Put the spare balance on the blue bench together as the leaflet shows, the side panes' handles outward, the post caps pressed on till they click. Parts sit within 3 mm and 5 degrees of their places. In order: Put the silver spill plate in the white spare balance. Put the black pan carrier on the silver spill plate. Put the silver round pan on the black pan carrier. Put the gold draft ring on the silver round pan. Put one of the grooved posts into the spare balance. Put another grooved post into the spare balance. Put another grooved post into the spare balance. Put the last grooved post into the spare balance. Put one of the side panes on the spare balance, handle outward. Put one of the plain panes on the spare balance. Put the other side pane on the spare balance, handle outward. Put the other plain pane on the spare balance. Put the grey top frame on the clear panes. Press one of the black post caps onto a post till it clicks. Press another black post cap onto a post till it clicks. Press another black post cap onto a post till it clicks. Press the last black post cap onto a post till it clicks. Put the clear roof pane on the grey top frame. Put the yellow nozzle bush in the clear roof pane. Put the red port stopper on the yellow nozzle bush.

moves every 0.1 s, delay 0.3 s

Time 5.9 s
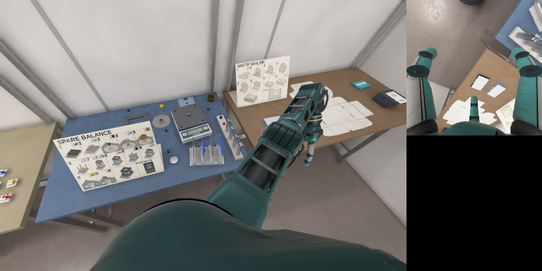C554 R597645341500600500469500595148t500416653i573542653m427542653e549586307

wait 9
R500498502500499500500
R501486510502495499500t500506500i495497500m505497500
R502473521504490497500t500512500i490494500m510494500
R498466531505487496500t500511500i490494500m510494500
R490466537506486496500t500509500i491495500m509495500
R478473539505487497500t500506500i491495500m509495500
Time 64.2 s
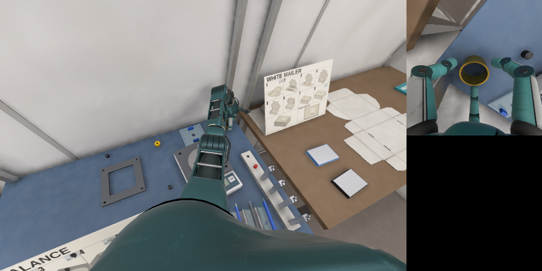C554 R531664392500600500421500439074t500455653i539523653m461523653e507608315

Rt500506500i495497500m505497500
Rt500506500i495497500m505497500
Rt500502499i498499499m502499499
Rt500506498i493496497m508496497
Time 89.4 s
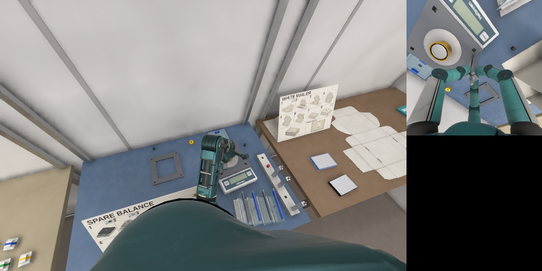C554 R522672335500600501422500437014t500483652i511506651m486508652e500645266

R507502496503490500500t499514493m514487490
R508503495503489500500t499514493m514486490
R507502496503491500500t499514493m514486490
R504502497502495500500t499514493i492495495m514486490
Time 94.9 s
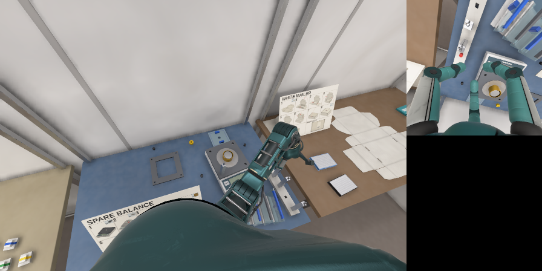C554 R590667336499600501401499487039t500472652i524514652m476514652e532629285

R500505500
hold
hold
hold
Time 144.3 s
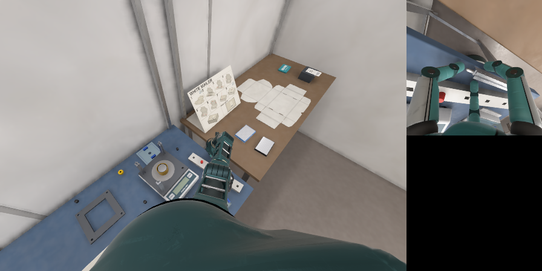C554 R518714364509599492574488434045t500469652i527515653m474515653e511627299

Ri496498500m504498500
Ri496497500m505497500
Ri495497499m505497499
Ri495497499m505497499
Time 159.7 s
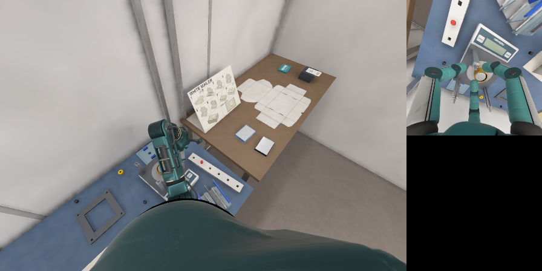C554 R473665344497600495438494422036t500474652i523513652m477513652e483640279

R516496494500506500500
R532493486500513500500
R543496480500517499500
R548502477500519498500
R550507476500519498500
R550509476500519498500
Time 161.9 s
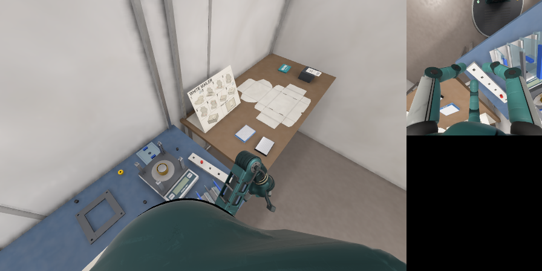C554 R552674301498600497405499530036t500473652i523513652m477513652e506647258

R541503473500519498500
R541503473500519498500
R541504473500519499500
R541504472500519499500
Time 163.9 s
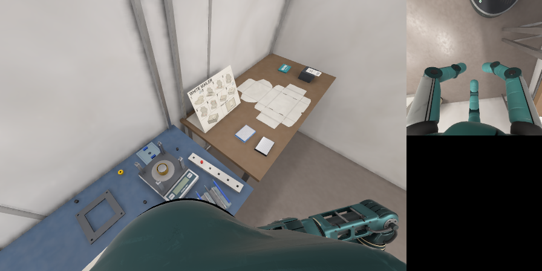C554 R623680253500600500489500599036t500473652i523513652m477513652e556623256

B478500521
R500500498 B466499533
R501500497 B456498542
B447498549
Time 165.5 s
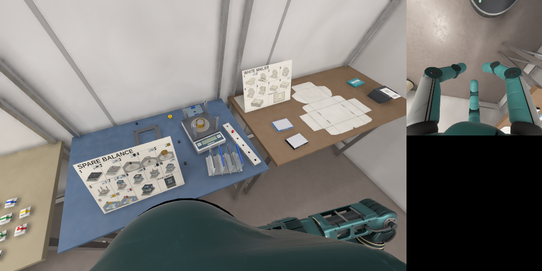C554 R623680254500600500490500599036t500473652i523513652m477513652e556623258

B513500513
B527500529
R499500505 B538501544
R498500506 B548502556
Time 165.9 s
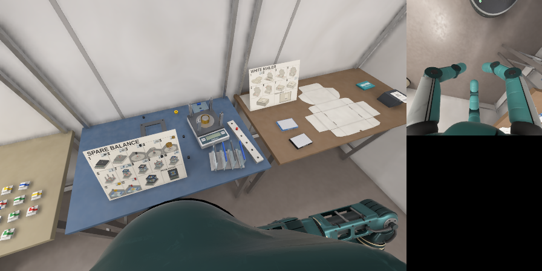C554 R623680253500600500490500599036t500473652i523513652m477513652e556623258

B556503565
B562504570
R498499501 B565504573
B566504572
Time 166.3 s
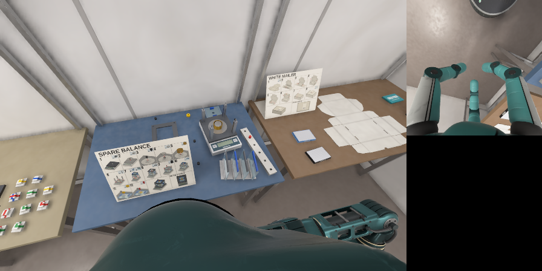C554 R622680254500600500490500599036t500473652i523513652m477513652e556623257

B563504569
B558504564
B550503555
B540502543
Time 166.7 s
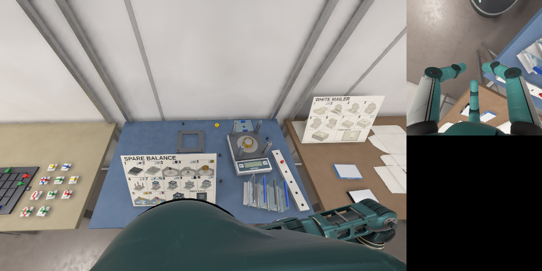C554 R622680253500600500490500599036t500473652i523513652m477513652e556623256

B528502530
R501500495 B515501517
R502500494
hold
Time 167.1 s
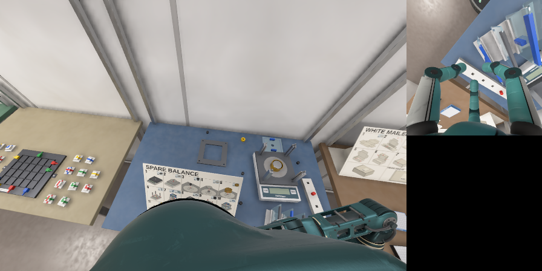C554 R623680253500600499490501599036t500473652i523513652m477513652e556623258

hold
hold
hold
hold
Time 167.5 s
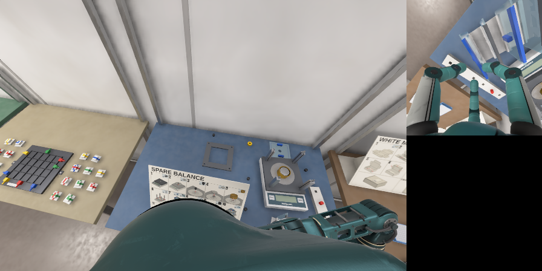C554 R623680253500600499490501599036t500473652i523513652m477513652e556623256

hold
hold
hold
R495501501500499500500
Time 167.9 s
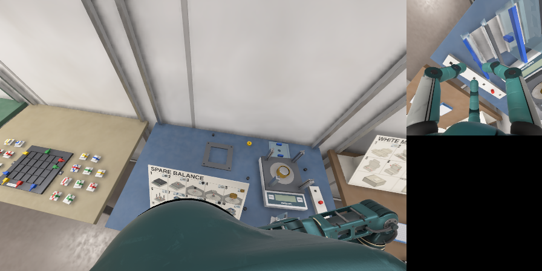C554 R623680253500600500490500599036t500473652i523513652m477513652e557623256

R491502503
R492506503500499500500
R497508501
R500507500
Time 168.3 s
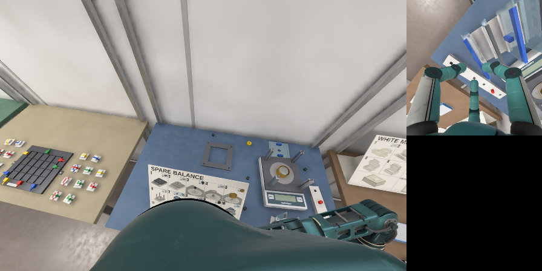C554 R622680253500600500489500599036t500473652i523513652m477513652e555623257

hold
hold
hold
hold
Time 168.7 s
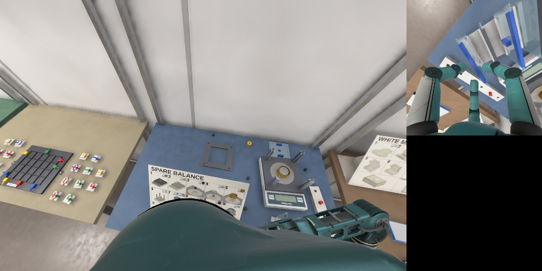C554 R620683254500600500488500599036t500473652i523513652m477513652e554625256

R499508499
R500515497501500500500
R500518497
R500514499
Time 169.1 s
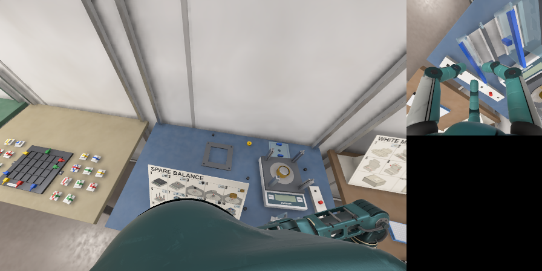C554 R620683254500600500488500599036t500473652i523513652m477513652e554625257

R499508501
R499503501
hold
hold
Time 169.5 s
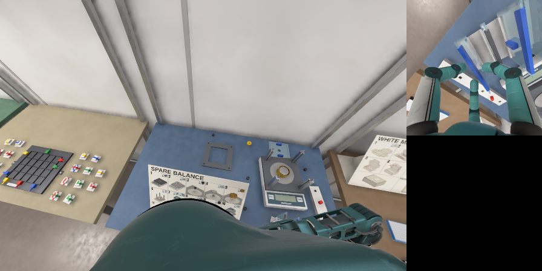C554 R620689253500600501488499599036t500473652i523513652m477513652e554625256

Rt500502500i498499500m502499500
Rt500504500i496498500m504498500
Ri496498500
Rt500504500i496498500m504498500
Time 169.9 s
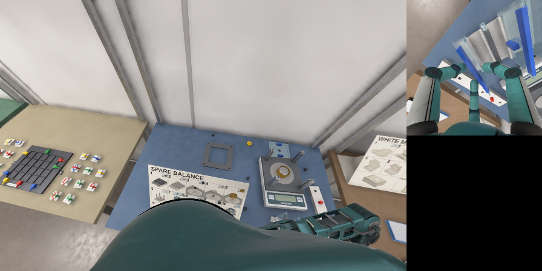C554 R620690253500600501488499599036t500474652i523513652m477513652e554625256

Rt500504500i496498500m504498500
Rt500504500i496498500m504498500
Rt500504500i496498500m504498500
Rt500504500i496498500m504498500
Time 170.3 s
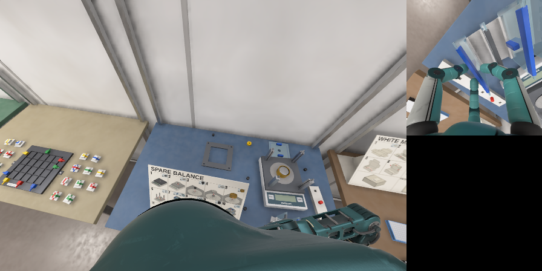C554 R620690253500600501488499599027t500478652i519511652m481511652e554625256

Rt500504500i496497500m504498500
Rt500504500i496497500m504498500
Rt500504500i495497500m504498500
Rt500504500i500500499m504497500
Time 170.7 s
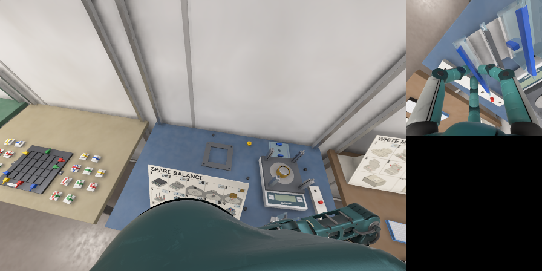C554 R620690253500600501488499599016t500484652i514508653m486508652e554625256

Rt500505500i500500499m500500499
Rt500505500m499500499
Rt500505500
Rt500509495i486492493m513493494
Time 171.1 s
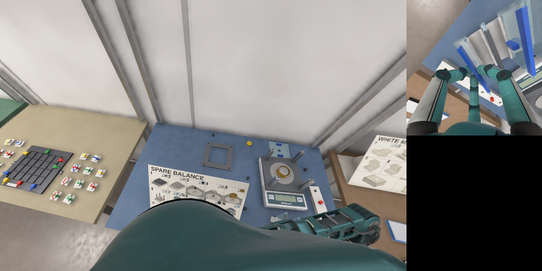C554 R620690253500600501488499599011t500487653i513508653m489506653e554625256

Rt500517488i474485482m525486483
Rt500524482i466480472m531482474
Ri467481473m528484476
hold
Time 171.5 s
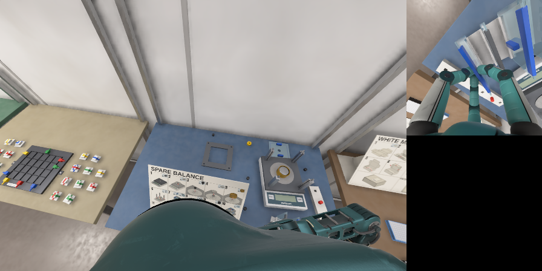C554 R620690253500600501488499599007t500491653i513508653m490506651e554625256

hold
hold
R501490500
R501479500
R500469500
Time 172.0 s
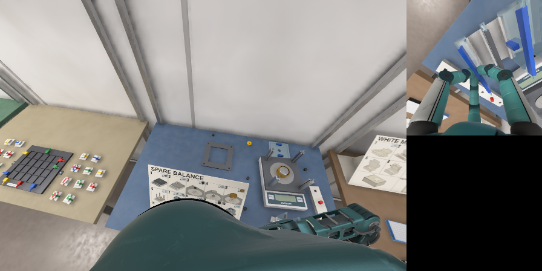C554 R620690253500600501488499599002t500494650i512507652m494503649e554625256

R499462500
R500457500
R501457501500500500500
R503465505502501496500
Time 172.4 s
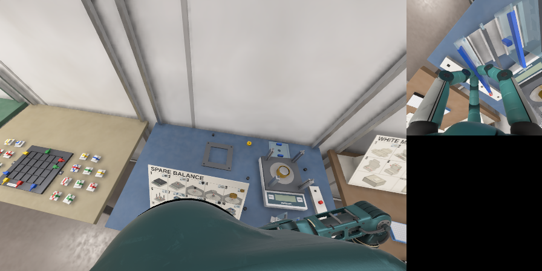C554 R620680253500600501488499599001t500494650i512507652m494503649e554625256

R505476512505505491500
R507497524511514487500
R509514535516523484500
R510518539519528485500
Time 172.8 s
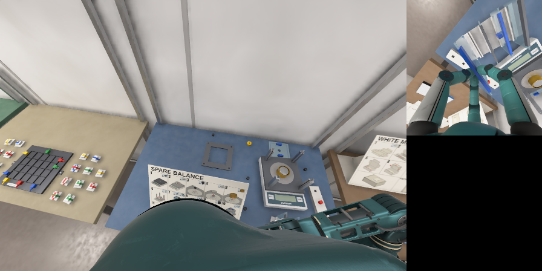C554 R621665254503600502489499599001t500494650i512507652m494503649e555624256

R511512540520529486500
R510507538520530488500
R508504536521531490500
R505501531521531493500
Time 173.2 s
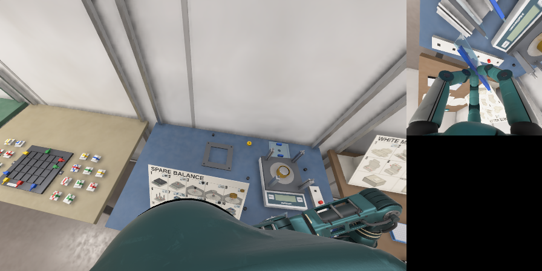C554 R626668270530593519520474594001t500494650i513507652m495503649e551627258

R502499527521531495500
R503492524521532497500
R506484523521532498500
R508475523521531499500
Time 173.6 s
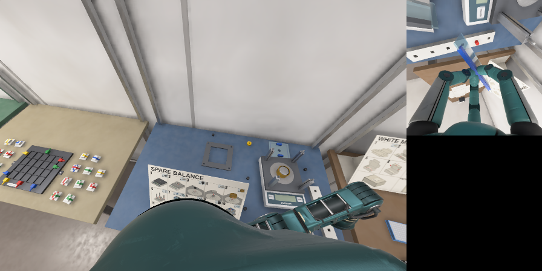C554 R630670285553581526552445565001t500494650i512507652m495503649e548629260

R508471525522531501500
R501471528523530505500
R491475532523528508500
R477483535520524512500
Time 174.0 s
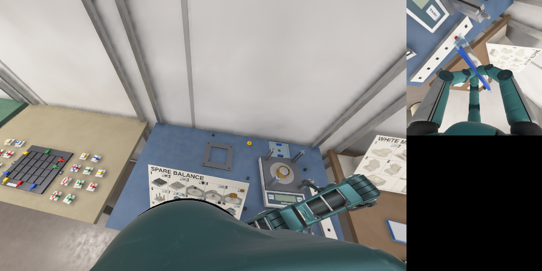C554 R632662295566572522570431516001t500494650i513507652m495503649e548629263

R467491537517521514500
R463490537515519515500
R463486535514518515500
R465479532513517515500
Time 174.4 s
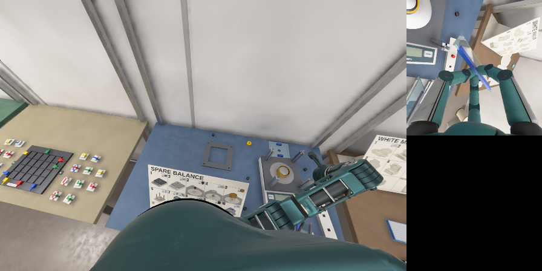C554 R626653309563575518576444467001t500494650i513507652m495503649e549626267

R465475529512518516500
R461476525511519521500
R458481520509520526500
R458485516507521529500
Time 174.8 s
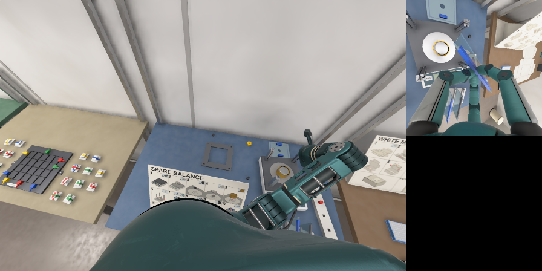C554 R613647322553583518574466442001t500494650i513507652m495503649e546626272

R462489512505521529500
R473500507503517522500
R485510503501511514500
R493510501500505507500
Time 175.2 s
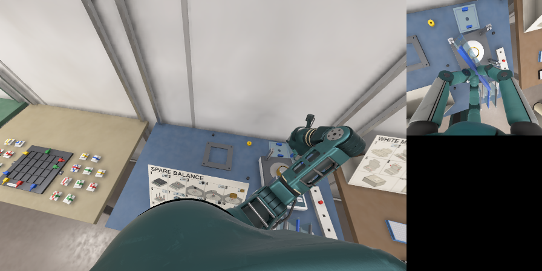C554 R592638332522596518556503417001t500494650i513507652m495503649e546624277

hold
R500501500501500500500
hold
hold
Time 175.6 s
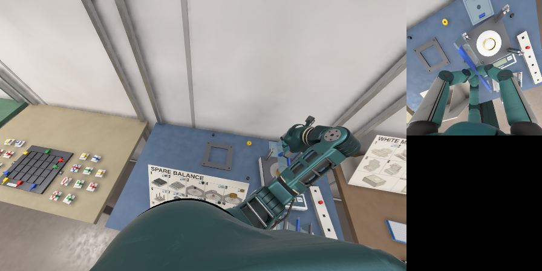C554 R586641334506598517542513410001t500494650i513507652m495503649e545625277

hold
R498506502497501501500
R498512505495502503500
R498514505
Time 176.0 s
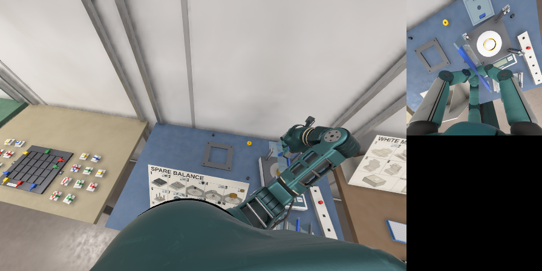C554 R586641334506598518542514410001t500494650i513507652m495503649e545625277

R499512502
R499509499499500500500
R500506498
R500503497
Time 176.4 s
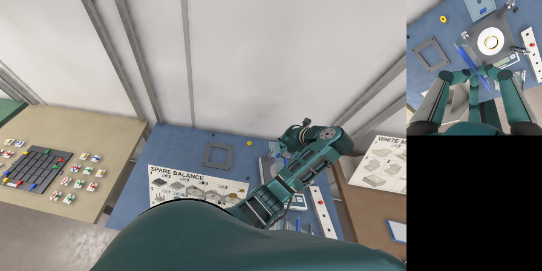C554 R585646335504599514540511409001t500494650i513507652m495503649e544625278

R500501495
R502499496
R504499498
R505500500499500500500
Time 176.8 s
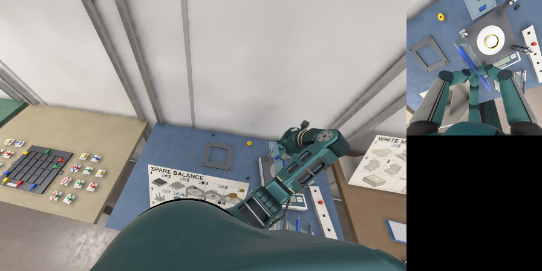C554 R585648334504599513540510409001t500494650i513507652m495503649e544626277

R504501501498500500500
R500502503494499500500
R495504504490498501500
R495506508488498501500
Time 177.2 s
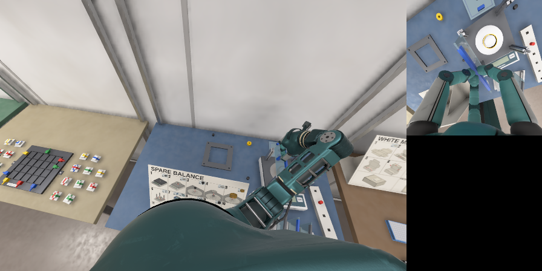C554 R587648333504599512540509409001t500494650i513507652m495503649e544625277

R498506510489499500500
R500503510493499500500
R501501508498500500500
R502500504500502500500
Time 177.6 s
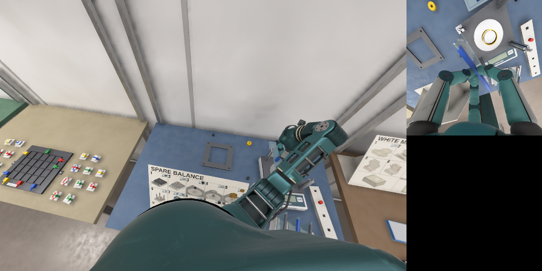C554 R586651335503600498542497409001t500494650i512507652m495503649e545622282

R502499501501504500500
R503499500501504500500
R503500500500503500500
R501501501
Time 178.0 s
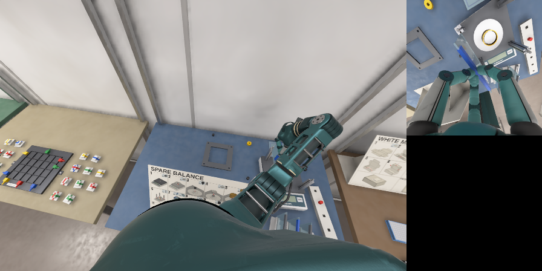C554 R586651338502600494541493409001t500494650i513507652m495503649e546618286

R499502501500499500500
R498506501500498500500
R498509500500498500500
R498507499
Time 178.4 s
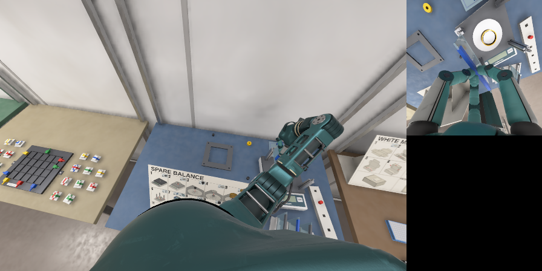C554 R587652338502600494538493408001t500494650i513507652m495503649e546618286

hold
R500500500
hold
R500502500
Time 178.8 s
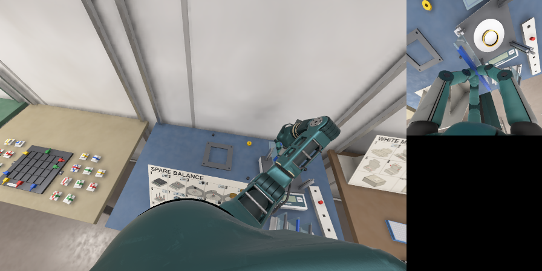C554 R586654338502600494540493408001t500494650i512507652m495503649e545619286

R500513500
R500525500
R499532500
R500533500
R500531500
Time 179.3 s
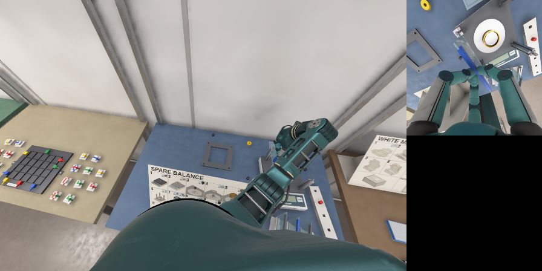C554 R586658338502600494540493408001t500494650i512507652m495503649e545620285

R500525500
R499519500
R499513500
R500507500
